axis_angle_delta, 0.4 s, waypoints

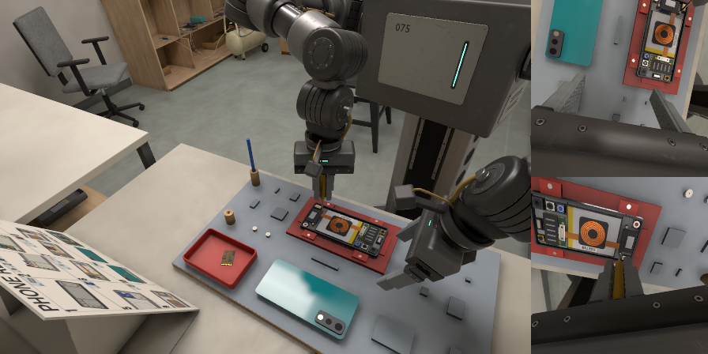R 481 4 87, 0 0 -100, 66 -75 0, 13. L 526 198 101, 11 -45 -88, -96 -26 1, 94. Camera 849 308 552, -45 -61 -65, -74 66 -10

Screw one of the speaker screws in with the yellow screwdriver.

right position: -0.1 0.0 0.4; rotation: 0.00 0.01 1.00 26.1; gripper: 0.0
left position: 0.0 0.0 0.0
